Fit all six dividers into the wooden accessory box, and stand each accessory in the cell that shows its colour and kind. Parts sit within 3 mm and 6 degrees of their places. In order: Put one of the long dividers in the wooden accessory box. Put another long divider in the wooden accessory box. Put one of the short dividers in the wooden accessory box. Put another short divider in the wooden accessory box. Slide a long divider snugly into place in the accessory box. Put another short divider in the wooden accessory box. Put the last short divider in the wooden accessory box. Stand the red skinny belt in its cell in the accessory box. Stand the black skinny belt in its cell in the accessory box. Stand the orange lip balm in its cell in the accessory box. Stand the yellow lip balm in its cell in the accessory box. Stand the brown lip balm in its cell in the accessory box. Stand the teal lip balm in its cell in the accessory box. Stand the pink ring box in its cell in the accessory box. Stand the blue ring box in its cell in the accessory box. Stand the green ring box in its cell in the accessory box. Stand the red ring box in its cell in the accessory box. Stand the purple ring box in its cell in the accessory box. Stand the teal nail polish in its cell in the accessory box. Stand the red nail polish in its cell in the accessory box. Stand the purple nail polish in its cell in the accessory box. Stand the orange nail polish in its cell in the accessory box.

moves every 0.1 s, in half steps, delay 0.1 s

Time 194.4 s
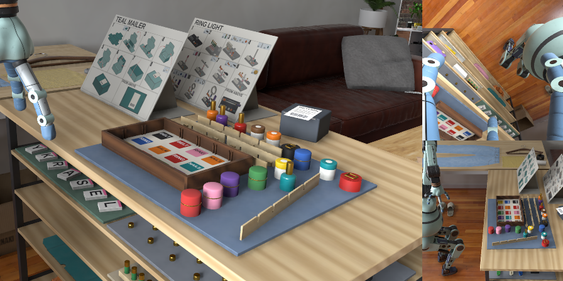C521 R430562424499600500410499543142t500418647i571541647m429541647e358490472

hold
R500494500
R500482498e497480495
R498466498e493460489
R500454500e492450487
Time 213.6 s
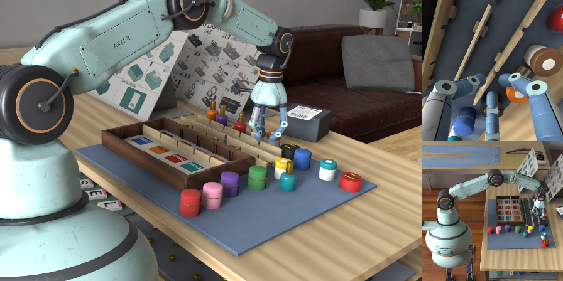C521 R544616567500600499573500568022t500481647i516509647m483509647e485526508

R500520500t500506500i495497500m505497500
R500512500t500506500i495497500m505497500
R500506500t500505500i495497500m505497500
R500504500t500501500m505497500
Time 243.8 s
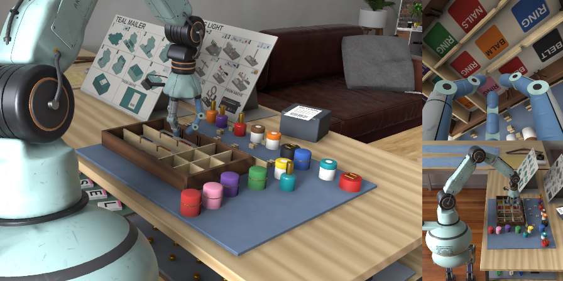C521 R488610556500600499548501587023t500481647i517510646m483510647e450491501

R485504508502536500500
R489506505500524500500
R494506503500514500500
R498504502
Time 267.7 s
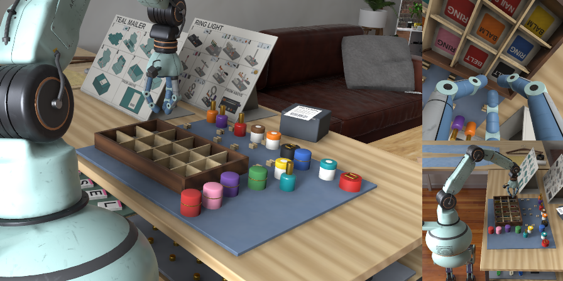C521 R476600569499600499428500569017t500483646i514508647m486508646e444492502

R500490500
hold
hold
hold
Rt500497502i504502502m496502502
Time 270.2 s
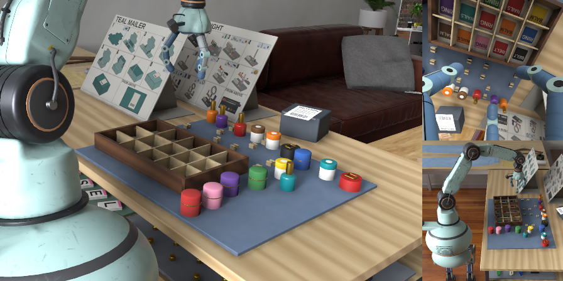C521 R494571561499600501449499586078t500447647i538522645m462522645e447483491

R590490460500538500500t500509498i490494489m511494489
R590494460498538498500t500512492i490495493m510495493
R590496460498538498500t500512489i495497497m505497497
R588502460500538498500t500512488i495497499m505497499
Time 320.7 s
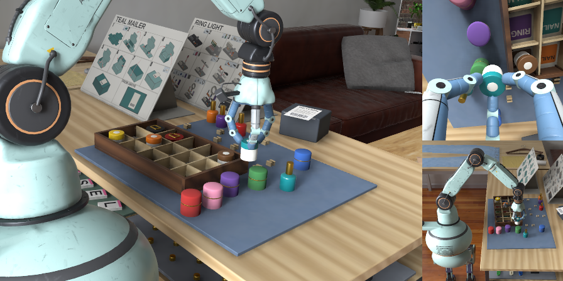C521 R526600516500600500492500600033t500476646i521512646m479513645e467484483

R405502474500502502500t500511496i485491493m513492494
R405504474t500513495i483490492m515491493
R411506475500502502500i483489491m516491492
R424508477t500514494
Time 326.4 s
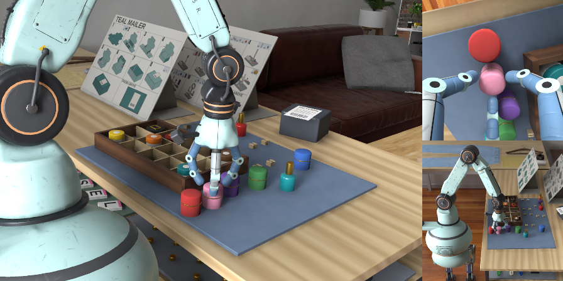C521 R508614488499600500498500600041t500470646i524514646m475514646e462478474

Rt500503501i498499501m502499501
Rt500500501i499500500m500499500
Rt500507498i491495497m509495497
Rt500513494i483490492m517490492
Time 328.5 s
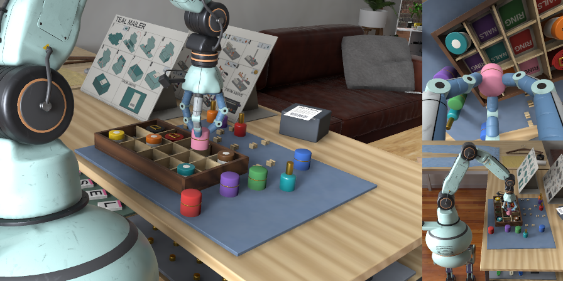C521 R500598530500600499519501598033t500475646i520512646m478512646e450480484

R485512581502512500500
R487514561502510500500
R492514539
R495514522502502500500
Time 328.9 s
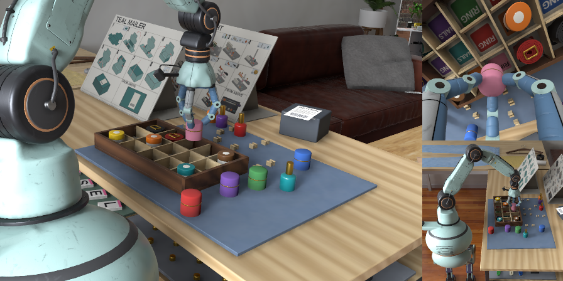C521 R496601548500600499528500596033t500475646i520512646m478512646e451486494

hold
R500504500
hold
Rt500513495i483489491
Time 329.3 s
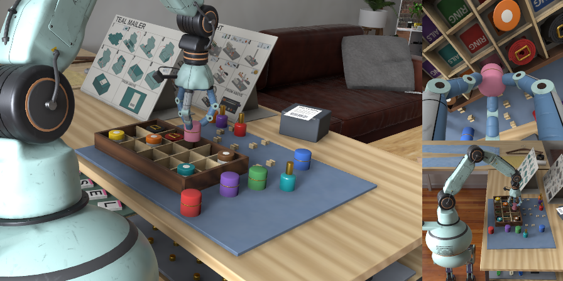C521 R496603551500600500529500596033t500475646i520512646m478512646e452488496

hold
hold
hold
R500502502
R500504502
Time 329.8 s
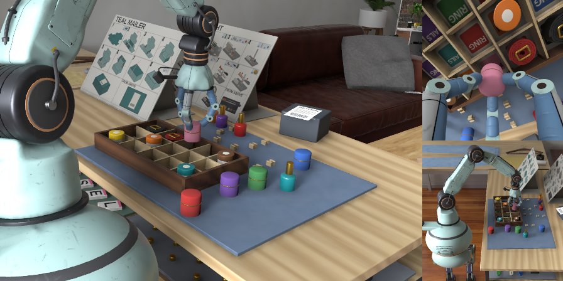C521 R496603551500600500529500596033t500474646i521512646m479512646e452488496

R500510502
R500520500
R500528500
R500532500
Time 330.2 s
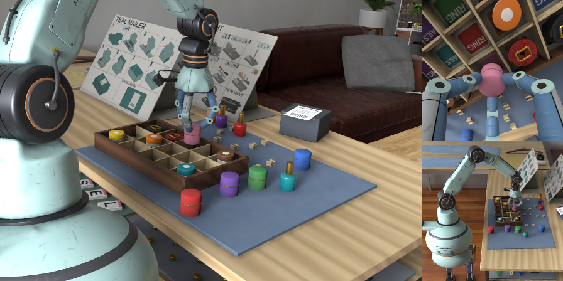C521 R496605551500600500529500596033t500474646i521512646m479512646e452489497

R500530500
R500522500
R500516500t500510496i487492493m513492494
R500510500t500503499i495497498m505497498
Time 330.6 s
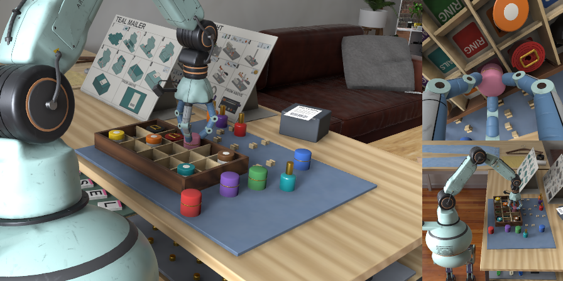C521 R496611551500600500529500596033t500474646i521512646m479512646e454491499

Rt500499500i501501500m499501500
Rt500497500i503502500m497502500
R500500500t500497500i503502500m497502500
hold
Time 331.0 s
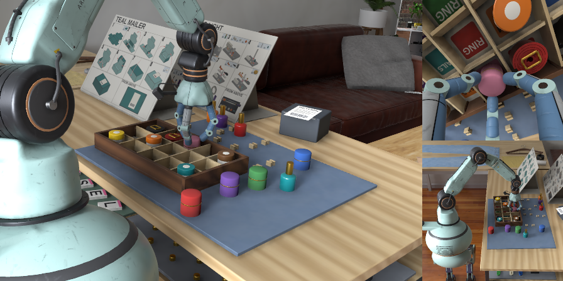C521 R496613551500600500529500596038t500472646i523513646m477514646e454492500

Ri503501500
R500498500t500499500i503501500m498501500
R500490500i502501501m498501501
R502482500t500496501i504503501m496502501
R518472499
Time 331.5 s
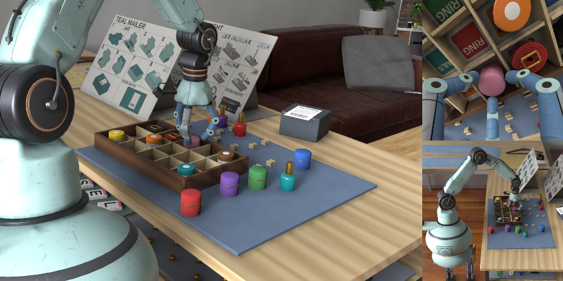C521 R496612551500600500529500596044t500470646i526515646m474515646e454492499

R539470495t500497500
R568480491
R592490491
R604498490
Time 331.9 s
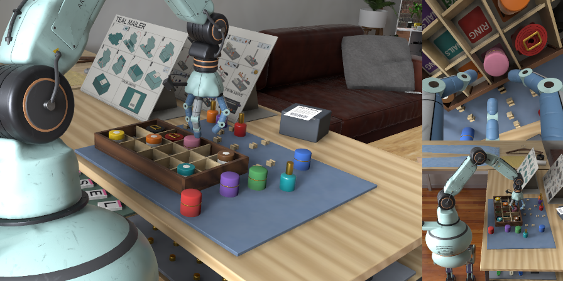C521 R504606550500600500529500596051t500466647i529517647m471517647e457491498

R605500488
R605502488
R605502488
R607502489
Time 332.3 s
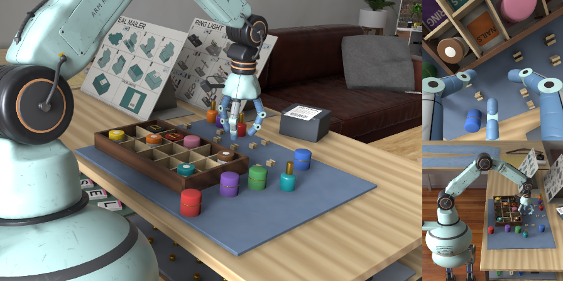C521 R527606548499600500529500596052t500466646i529517647m471517647e471498498

R605504488
R602506490
R598508490
R582510491
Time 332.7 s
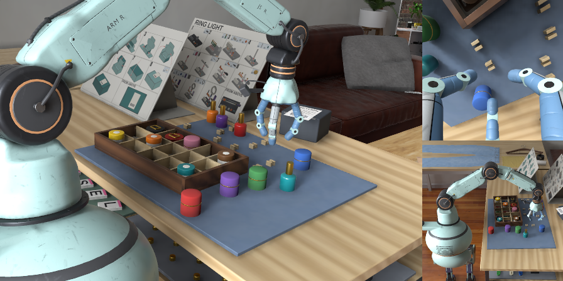C521 R550607546499600500529500596052t500466646i529517647m471517647e486510497

R564510493
R541510496
R522508499
R510506501
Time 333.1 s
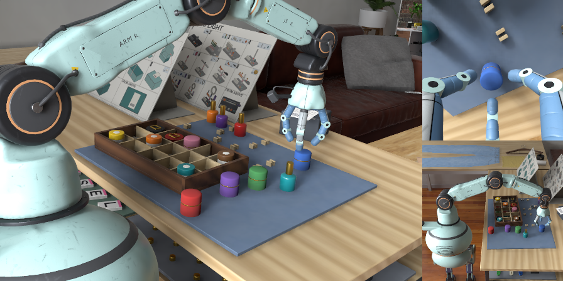C521 R564609544499600500529500596052t500466646i529517647m471517647e496522496

hold
hold
hold
R500512500498502500500
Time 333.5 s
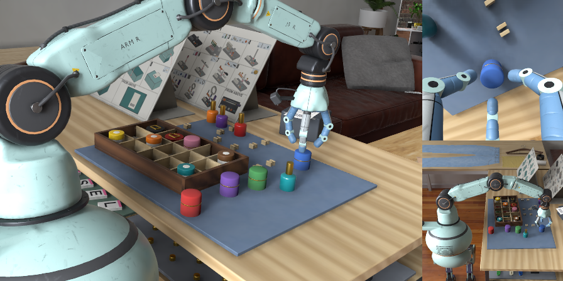C521 R566610544500600500529500596052t500466646i529517647m471517647e497524496

R498522498498502498500t500505500i496497500m505497500
R498522500
R500516500t500505500i495497500
R500512500t500505500i495498500m505497500
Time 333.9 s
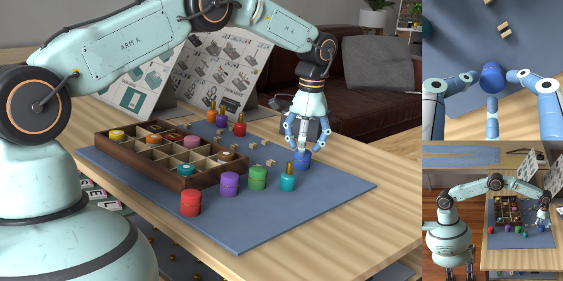C521 R565614544501600500530500595043t500470646i526515647m475515647e496524497

R500508500t500504500i495498500
Rt500504499i494497498m506497498
Rt500509497i488493495m512493495
Rt500513495i484490492m517490492
Rt500511496i485491493
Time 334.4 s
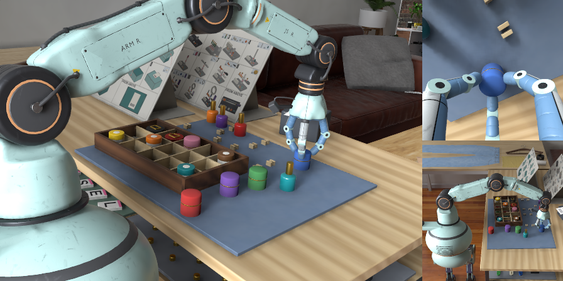C521 R565615544501600500530500595034t500475646i522513646m478512646e497525497

Rm515492493
Rt500510496i486493494m514492494
R500498500t500509496i487493494m513493494
R500492500
R496480501
R481464503500498500500t500510496i486493494m514492493
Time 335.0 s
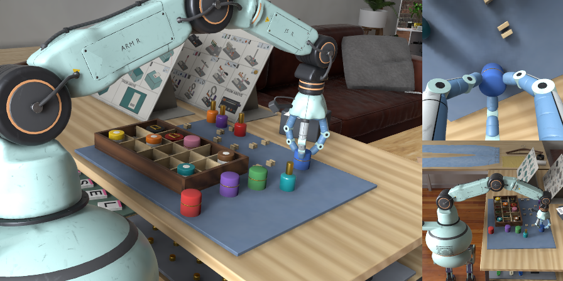C521 R565615544501600500530500595034t500475646i522512646m479512646e497525497

R463452507t500511495i485492493m515491492
R438450513500496500500t500512495i484492493m516491492
R417456517500494502500
R407464517500492502500t500513495i483491492m517490492
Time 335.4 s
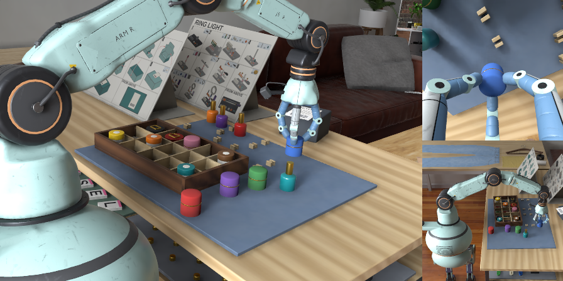C521 R557606546501600500528500596034t500475646i522512646m479512646e490515497

R404472519500492500500i482490491m518490491
R404478519500494500500
R402482519498494502500
R402486519500492502500
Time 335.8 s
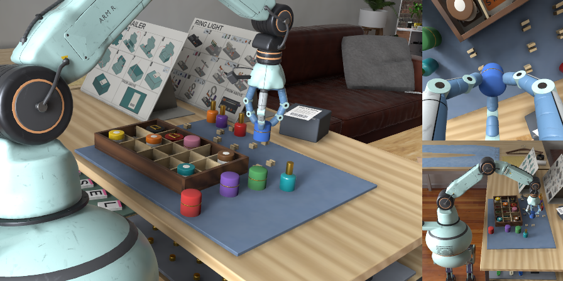C521 R537599550501600500523499597034t500475646i522512646m479512646e475501497

R402488521500492502500
R402490519500494502500
R402494519500494502500
R402496521500492502500
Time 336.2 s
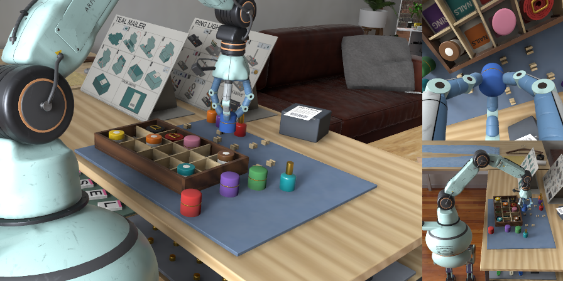C521 R515596554501600500517500598033t500475646i522512646m479512646e462493497

R400498520500492502500
R402500519500494502500
R400502518500494500500
R402504521500494500500
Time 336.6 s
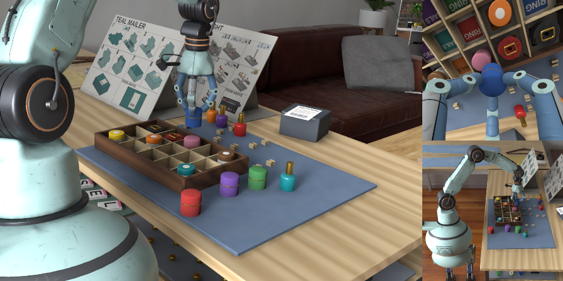C521 R493596558500600500512500599033t500475646i522512646m479512646e450488496

R400508520500492502500
R402514519500492502500
R409516517500494502500
R425518516500494502500
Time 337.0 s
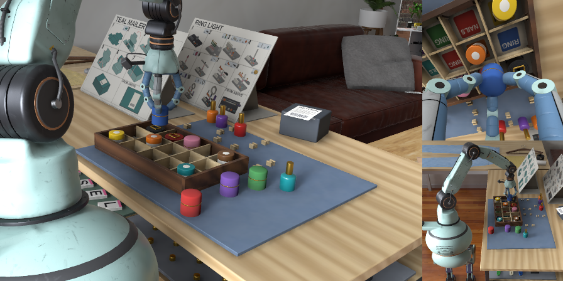C521 R472598562501600500507500600033t500475646i522512646m479512646e440486496

R444520512
R465520507500498500500
R486516502
R496510501i483491492m517489491
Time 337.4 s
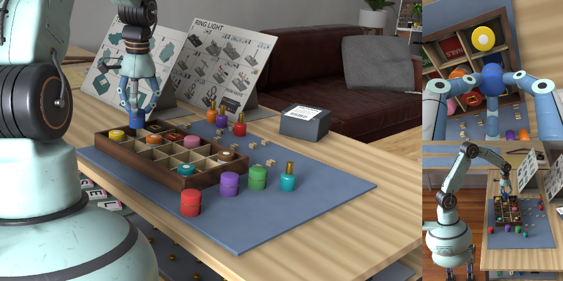C521 R459602564501600499504501600033t500475646i522512646m479512646e435487498

hold
R500500500
hold
hold
R500500500502500500500
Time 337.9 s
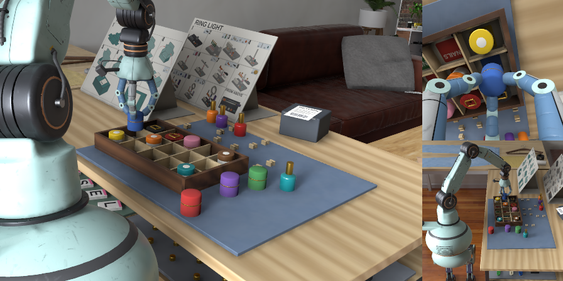C521 R458603564501600499504501600034t500475646i522512646m479512646e435488499

R500502498
R500506498500500498500
R500510500
R498520500
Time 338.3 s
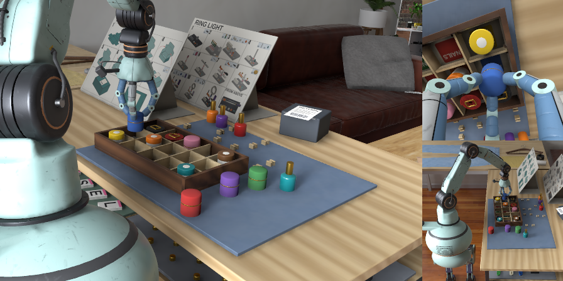C521 R458604564501600500504500600034t500475646i522512646m478512646e435487499

R500528500502498500500
R500532500
R500528500
R500522500
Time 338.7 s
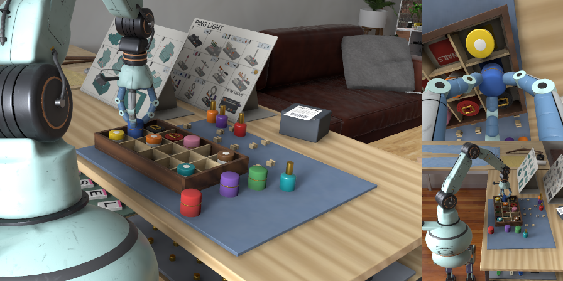C521 R458609564501600501503499600034t500475646i522512646m478512646e435490501

R500514500t500510496i487493494m513492494
R500508500t500503499i495498498m505497498
Rt500499500i501501500m499500500
R500502500t500497500i503502500m497502500
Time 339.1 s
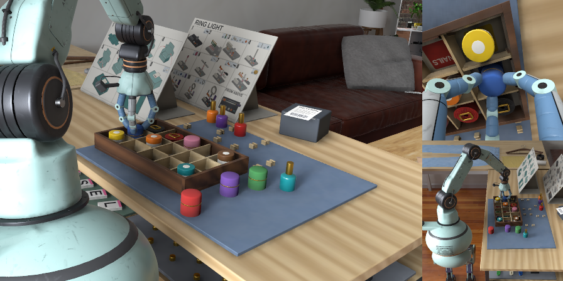C521 R458613564501600501503499600034t500474646i522513646m478512646e435491503

Rt500496500i503502500m497502500
Ri502501500
Rt500499500i502501500m498501500
R500498500t500499500i502501500m498501500
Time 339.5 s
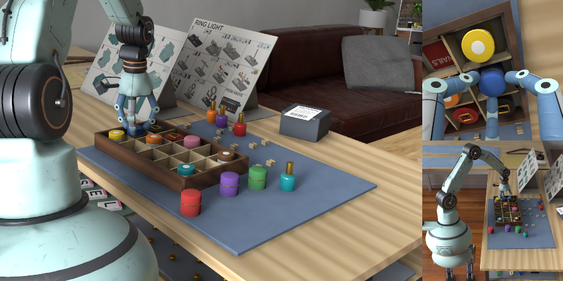C521 R458613564501600501503499600042t500470646i525515646m475514646e435491503

R500490500m498501500
R502480498t500496500i504502500m496503500
R514468490
R529460478
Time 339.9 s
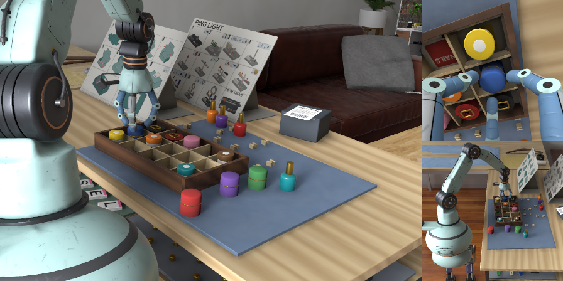C521 R459610564501600501503499600049t500468646i528516646m472516646e435490501

R556466461
R576480448
R587490442498498500500
R587494442
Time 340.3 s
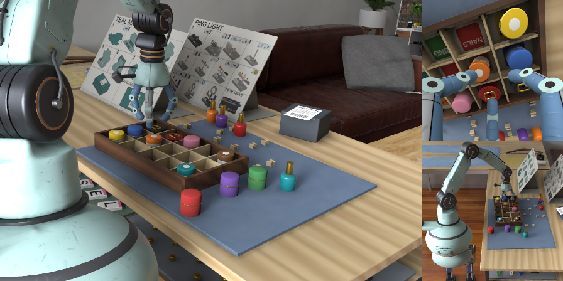C521 R472604555501600501503499600052t500466646i530517646m470517646e439485495

R587496442
R587498442498498500500
R587500442
R587502440
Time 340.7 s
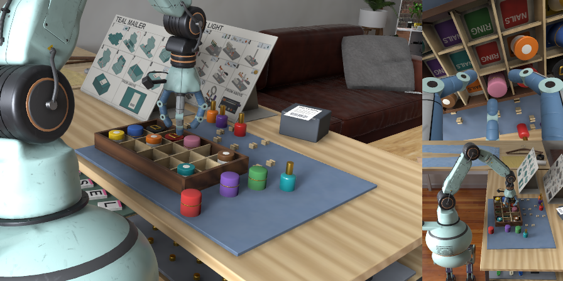C521 R491603542500600500501500600052t500466646i530517646m470517646e447483491

R587502440
R587504440500498500500
R589506442
R589508442498498500500
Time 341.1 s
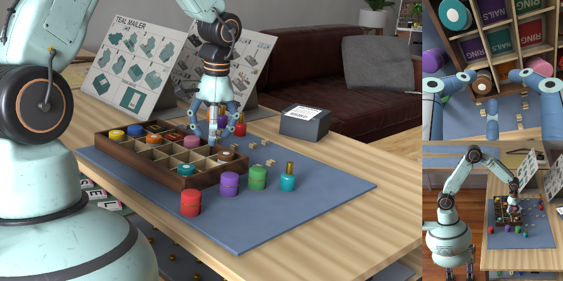C521 R510604529499600501500499600052t500466646i530517646m470517646e457484488

R585510443
R580514445
R567516453500498498500
R551518465
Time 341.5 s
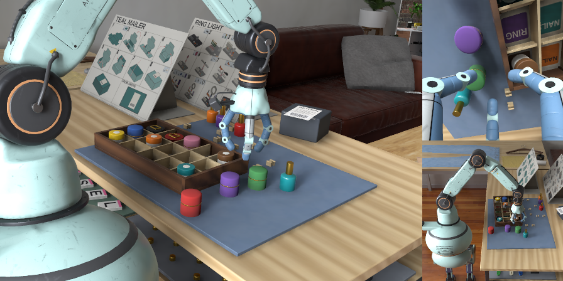C521 R528606517499600500499500600052t500466646i530517646m470517646e469487485

R531518478
R516514490
R506508497
hold
